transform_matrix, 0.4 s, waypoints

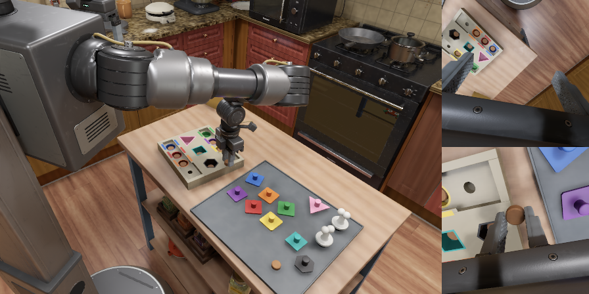R 441 -333 74, 0 0 -100, -57 -82 0, 26. L 315 15 490, 0 0 -100, 0 100 0, 110. Base. Camera -353 -615 832, 72 28 -64, 38 -92 2
right matrix: 0.820 -0.572 -0.002 0.441 -0.572 -0.820 0.003 -0.333 -0.004 -0.001 -1.000 0.074; gripper: 0.026
left matrix: -1.000 -0.001 0.000 0.315 -0.001 1.000 0.001 0.015 0.000 0.001 -1.000 0.490; gripper: 0.110
base: 0.000 0.000 0.000

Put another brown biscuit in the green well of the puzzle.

right matrix: 0.815 -0.579 -0.002 0.554 -0.579 -0.815 0.003 -0.223 -0.003 -0.002 -1.000 0.074; gripper: 0.024
left matrix: -1.000 -0.001 -0.001 0.315 -0.001 1.000 0.001 0.015 0.001 0.001 -1.000 0.490
